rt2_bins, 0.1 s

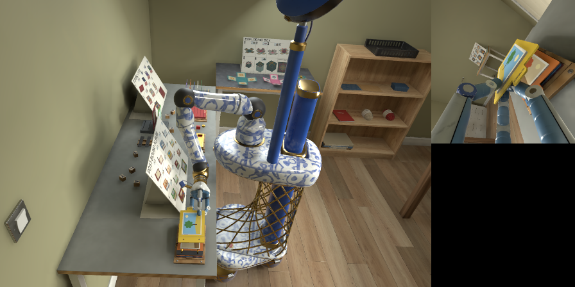R 213 458 85, -19 97 -17, 3 -17 -99, 0, tips 0 -11 146, 5 4 146, -6 4 146. Base. Camera 67 1292 1060, 10 -80 -59, -98 -17 7

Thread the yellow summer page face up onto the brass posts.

0 128 129 127 129 128 128 222 128 128 128 128 128 128 128 128 128 128 128 128
